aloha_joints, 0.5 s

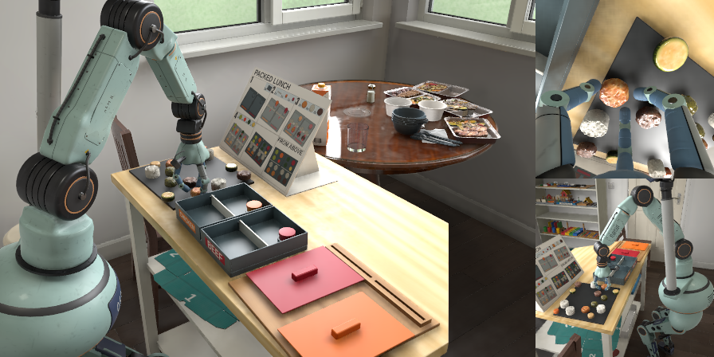R joints -52 26 113 -14 35 -53, 256 357 29, 0 1 -100, -44 90 1, 45, tips 0 -47 147, 19 12 146, -19 12 146. Torso joints 205. Base. Camera 196 -1033 752, 18 88 -45, 98 -20 0
[-0.899, 0.455, 1.971, -0.243, 0.610, -0.930, 0.32, 0.000, -0.047, 0.147, 0.019, 0.012, 0.146, -0.019, 0.012, 0.146, 0.205, 0.000, 0.000, 0.000]

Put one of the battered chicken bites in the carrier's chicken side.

[-0.900, 0.456, 1.971, -0.244, 0.608, -0.928, 0.26, 0.000, -0.044, 0.147, 0.015, 0.009, 0.147, -0.015, 0.009, 0.147, 0.205, 0.000, 0.000, 0.000]
